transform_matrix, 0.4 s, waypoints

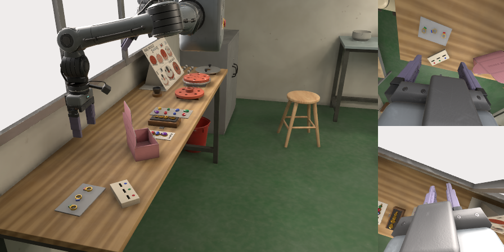R 459 -252 337, 55 10 -83, 38 -91 15, 28. L 328 627 266, 0 0 -100, -4 -100 0, 94. Base. Camera -173 1649 767, 13 -90 -42, -99 -14 -1
right matrix: 0.741 0.383 0.552 0.459 0.397 -0.912 0.099 -0.252 0.542 0.146 -0.828 0.337; gripper: 0.028
left matrix: 0.999 -0.038 -0.001 0.328 -0.038 -0.999 -0.002 0.627 -0.001 0.002 -1.000 0.266; gripper: 0.094
base: 0.000 0.000 0.000

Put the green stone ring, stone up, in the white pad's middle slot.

right matrix: 0.742 0.383 0.551 0.458 0.397 -0.912 0.099 -0.251 0.540 0.145 -0.829 0.336
left matrix: 0.999 -0.038 0.001 0.327 -0.038 -0.999 -0.001 0.628 0.001 0.001 -1.000 0.266
base: 0.008 0.000 -0.042
